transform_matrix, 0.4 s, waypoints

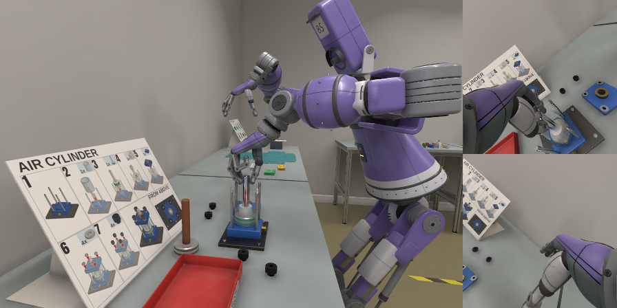R 496 -81 338, 0 0 -100, 100 0 0, 96, tips 15 -12 123, 21 106 124, 4 106 125, -13 107 122. L 481 284 164, 0 0 -100, -97 26 0, 15, tips 15 -30 124, 24 -60 125, 6 -61 125, -10 -43 56. Base. Camera 505 1025 350, 2 -99 -16, -100 -2 0
right matrix: -0.001 1.000 0.001 0.496 1.000 0.001 0.000 -0.081 0.000 0.001 -1.000 0.338; gripper: 0.096; thumb: 0.015 -0.012 0.123; index: 0.021 0.106 0.124; middle: 0.004 0.106 0.125; ring: -0.013 0.107 0.122
left matrix: -0.257 -0.966 0.004 0.481 -0.966 0.257 -0.002 0.284 0.001 -0.004 -1.000 0.164; gripper: 0.015; thumb: 0.015 -0.030 0.124; index: 0.024 -0.060 0.125; middle: 0.006 -0.061 0.125; ring: -0.010 -0.043 0.056
base: 0.000 0.000 0.000

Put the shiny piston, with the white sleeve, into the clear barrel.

right matrix: 0.000 1.000 0.001 0.496 1.000 0.000 0.000 -0.081 0.000 0.001 -1.000 0.338
left matrix: -0.261 -0.965 0.002 0.482 -0.965 0.261 -0.002 0.284 0.001 -0.003 -1.000 0.172; gripper: 0.036; thumb: 0.015 -0.018 0.124; index: 0.024 -0.073 0.125; middle: 0.007 -0.073 0.125; ring: -0.010 -0.041 0.061
